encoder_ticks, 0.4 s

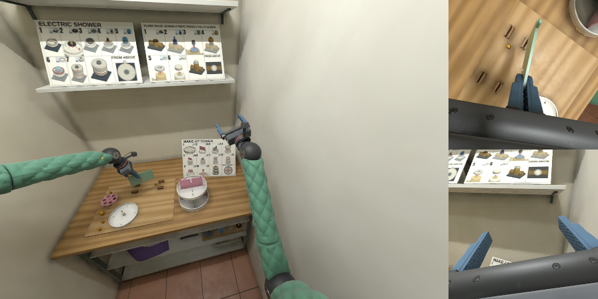R joints 21 -5 -18 117 18 -35 154, 816 47 1395, 85 48 24, 42 -87 26, 110. L joints 73 72 -98 85 -79 50 -46, 769 616 1015, 21 -27 -94, -79 -61 0, 3. Torso joints 941. Base. Camera 151 16 1715, 80 6 -59, 8 -100 0
2285,1993,1842,3382,2247,1651,3805,110,2883,2862,932,3015,1154,2622,1526,3,941,0,0,2048

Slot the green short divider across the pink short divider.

2286,1992,1842,3383,2246,1650,3805,110,2929,2864,911,3158,972,2602,1950,0,940,0,0,2048
